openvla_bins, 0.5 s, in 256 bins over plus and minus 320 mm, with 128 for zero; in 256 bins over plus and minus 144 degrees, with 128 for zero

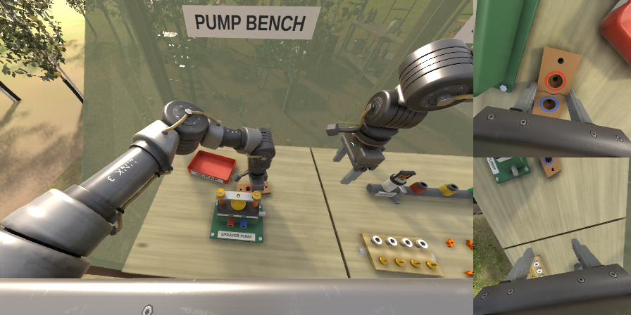R 322 36 484, 0 64 77, 12 -76 64, 74. L 76 139 710, 0 65 76, -11 -76 64, 56. Base. Head 0 50. Camera 650, 0 -64 -77

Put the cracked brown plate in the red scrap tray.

128 128 128 128 128 128 172 113 104 114 128 132 133 106 128 128 128 128 128
